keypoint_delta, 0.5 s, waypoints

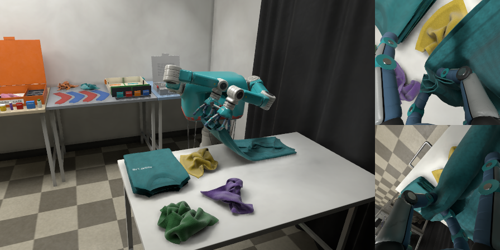R 120 590 1527, -40 90 -16, 37 0 -93, 3, tips 0 -9 120, 84 0 118, 0 7 119, -75 0 122. L 179 591 1370, -40 90 -15, -36 0 93, 1, tips 0 8 120, 76 0 122, 0 -7 119, -76 0 122. Base. Camera 1615, 1 39 92, 100 -3 0

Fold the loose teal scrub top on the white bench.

R497445499476484486473485494t500517488i500500500m500476482r499500500 L497444499477484486473484494t500482487i500500500m500524481r500500500 B500500500
